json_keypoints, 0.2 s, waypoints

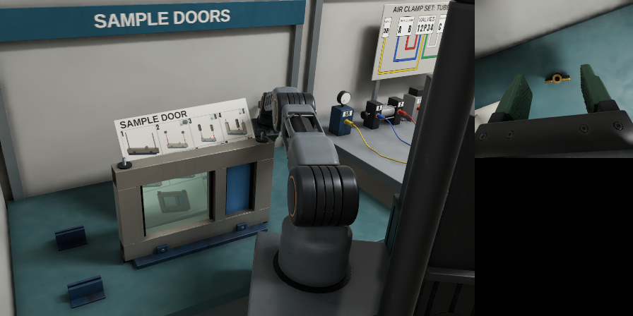R 208 -696 827, 19 -38 -91, -90 -43 -1, 65. Base. Camera 151 709 1453, 9 -89 -44, -99 -11 3
{"arm": {"points": [185.3, -651.3, 936.3, 245.8, -678.1, 827.6, 169.6, -714.7, 827.2]}, "base": [0.0, 0.0, 0.000]}

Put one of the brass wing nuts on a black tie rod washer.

{"arm": {"points": [185.0, -650.6, 936.0, 245.4, -677.4, 827.2, 169.2, -714.0, 826.8]}, "base": [0.1, 0.0, 0.000]}
